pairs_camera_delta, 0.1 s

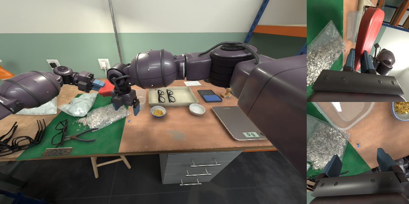R -126 33 490, 0 78 62, 94 21 -27, 94. L -280 -83 553, 92 28 29, 40 -73 -55, 19. Camera 412, 0 -79 -62

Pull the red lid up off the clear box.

R: position x=+0 y=+0 z=+0 rotation rx=+0.1 ry=+0.0 rz=+0.0 | L: position x=+0 y=+0 z=+0 grip=-19
